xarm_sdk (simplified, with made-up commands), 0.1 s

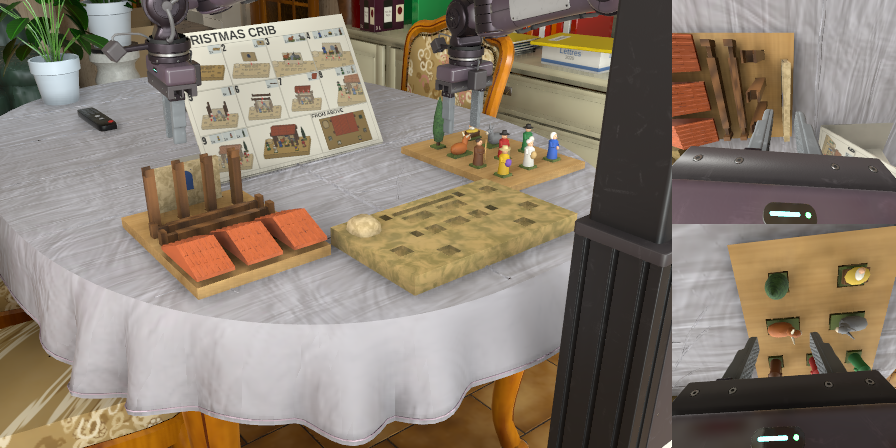R 467 -270 849, 0 1 -100, -2 -100 -1, 63. L 562 296 921, 5 2 -100, 99 -11 5, 26. Base. Camera -487 718 1252, 74 -52 -42, -58 -81 -2
right.set_servo_cartesian([467.0, -270.1, 849.5, -179.7, 0.1, -0.9])
right.set_gripper_position(484)
left.set_servo_cartesian([562.5, 296.0, 920.8, 177.2, -1.2, 84.0])
left.set_gripper_position(199)
base.move(0.0, 0.0, 0.0)

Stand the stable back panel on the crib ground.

right.set_servo_cartesian([466.9, -269.7, 849.7, -179.7, 0.1, -0.9])
left.set_servo_cartesian([569.9, 288.0, 898.5, 179.9, -0.1, 88.5])
base.move(-0.2, 0.0, 0.0)
